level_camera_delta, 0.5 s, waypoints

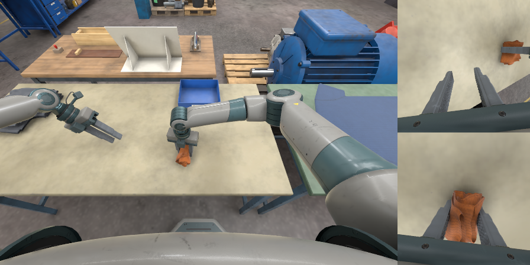R -65 691 369, 0 100 0, 98 0 -19, 47. L -369 575 379, 53 85 0, 85 -53 0, 44. Base. Head 0 54. Camera 704, 0 81 58, 100 0 0

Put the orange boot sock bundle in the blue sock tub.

R500500500500500500497 L500500500
